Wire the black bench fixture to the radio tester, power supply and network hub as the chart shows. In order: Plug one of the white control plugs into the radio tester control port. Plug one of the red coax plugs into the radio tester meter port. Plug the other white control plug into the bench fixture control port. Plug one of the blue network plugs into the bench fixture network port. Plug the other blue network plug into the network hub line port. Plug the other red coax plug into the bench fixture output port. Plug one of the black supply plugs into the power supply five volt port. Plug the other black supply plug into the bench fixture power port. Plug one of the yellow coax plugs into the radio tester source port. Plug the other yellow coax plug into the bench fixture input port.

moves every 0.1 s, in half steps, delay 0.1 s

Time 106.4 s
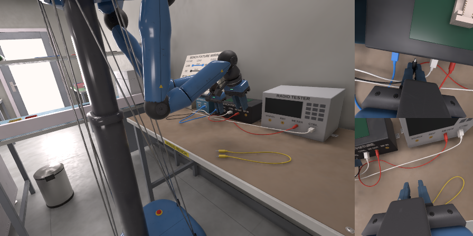C519 R565565438534591523557500418024e476542399 L556591507521596516559500419011e464536494

hold
L507498506
L514498511
L516498510
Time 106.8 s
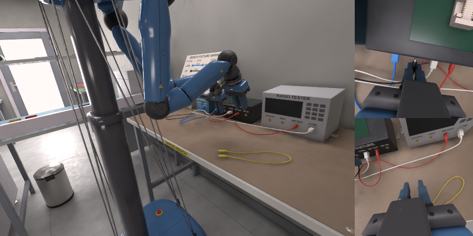C519 R565565438534591523557500418024e476542399 L557591508521596516559500419011e465536494

L513498509
L510498506
hold
hold
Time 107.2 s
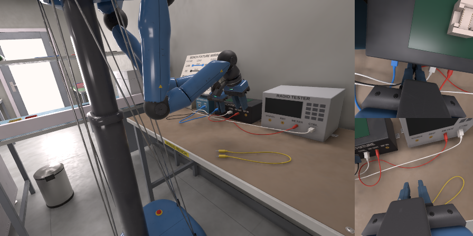C519 R564565438534591523557500418024e476542399 L559591509520597515559501419011e467534495

hold
L512498507
L519498513
L523498516
L526498518
